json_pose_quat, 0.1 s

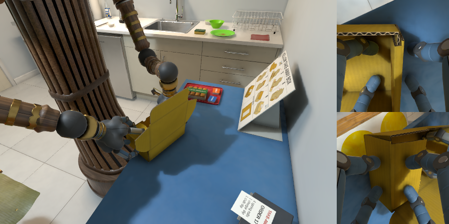R 454 -303 858, 24 62 -74, 85 24 47, 64, tips 0 -42 178, 41 0 179, 1 42 179, -42 0 179. L 536 -101 802, 2 4 -100, -40 91 3, 73, tips 0 45 179, 46 0 178, 0 -47 179, -46 0 179. Base. Camera 803 -721 1408, -33 71 -62, 92 39 -3
{"right": {"position": [0.454, -0.303, 0.858], "rotation": [0.075, -0.510, -0.782, -0.349], "gripper": 0.064, "thumb": [0.000, -0.042, 0.178], "index": [0.041, 0.000, 0.179], "middle": [0.001, 0.042, 0.179], "ring": [-0.042, 0.000, 0.179]}, "left": {"position": [0.536, -0.101, 0.802], "rotation": [0.015, -0.207, 0.978, 0.020], "gripper": 0.073, "thumb": [0.000, 0.045, 0.179], "index": [0.046, 0.000, 0.178], "middle": [0.000, -0.047, 0.179], "ring": [-0.046, 0.000, 0.179]}, "base": [0.000, 0.000, 0.000]}

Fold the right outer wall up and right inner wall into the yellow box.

{"right": {"position": [0.455, -0.301, 0.855], "rotation": [0.064, -0.518, -0.796, -0.305], "gripper": 0.065, "index": [0.042, 0.000, 0.179], "middle": [0.001, 0.043, 0.179]}, "left": {"position": [0.535, -0.100, 0.795], "rotation": [0.018, -0.208, 0.978, 0.029], "gripper": 0.075, "thumb": [0.000, 0.046, 0.179], "index": [0.053, -0.002, 0.180], "middle": [-0.002, -0.049, 0.181]}}
